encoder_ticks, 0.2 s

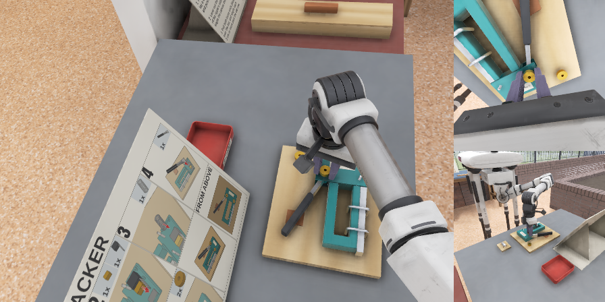R joints -58 109 83 116 71 87 -139, 666 -18 56, 1 0 -100, 99 -15 1, 20. Torso joints 534. Base. Camera 639 393 741, 28 -49 -83, -94 -33 -13
1383,3284,2997,3369,2851,3041,461,20,534,0,0,2048

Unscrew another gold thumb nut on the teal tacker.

1381,3284,2996,3371,2853,3039,462,35,534,0,0,2048
